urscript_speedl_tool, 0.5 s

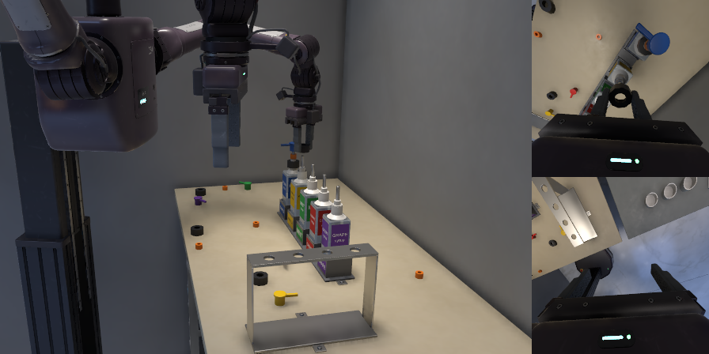R -54 184 741, 0 100 0, -8 0 -100, 110. L 113 371 1513, 0 100 0, 73 0 68, 38. Base. Camera 634, 0 29 96, 100 -1 0

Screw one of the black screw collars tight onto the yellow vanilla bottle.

speedl(in_tool([0.000, 0.000, 0.000, 0.00, 0.00, 0.00]), a=5) # right
rq_move(0) # right
speedl(in_tool([0.000, -0.003, 0.025, 0.00, 0.00, 0.00]), a=5) # left
rq_move(190) # left
set_base([0.000, 0.000, 0.000])
